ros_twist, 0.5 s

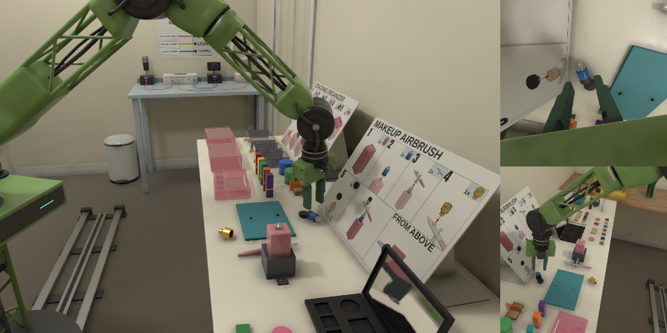R 955 237 50, 3 11 -99, -63 -77 -10, 35. Base. Camera 1017 -664 515, -24 90 -37, 97 25 0

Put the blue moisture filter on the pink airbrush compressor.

twist: {linear: {x: 0.001, y: 0.004, z: -0.012}, angular: {x: -0.03, y: 0.00, z: 0.12}}
gripper: {position: 0.032}
cmd_vel: {linear: {x: 0.000, y: 0.000}, angular: {z: 0.000}}
